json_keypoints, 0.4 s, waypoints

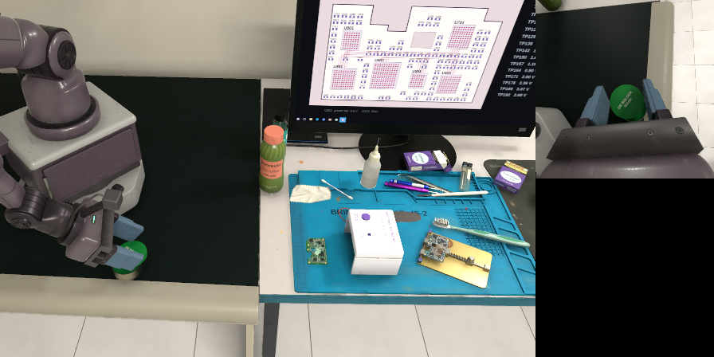R 239 -38 54, 43 62 -66, 82 -57 0, 53. Camera 765 -265 717, -50 53 -68, 71 70 3
{"arm": {"points": [187.6, -112.8, 132.7, 208.8, -17.6, 53.8, 268.9, -59.2, 53.6]}}

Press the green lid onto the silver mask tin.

{"arm": {"points": [201.6, -103.7, 140.8, 216.1, -26.6, 44.6, 268.1, -62.6, 44.4]}}
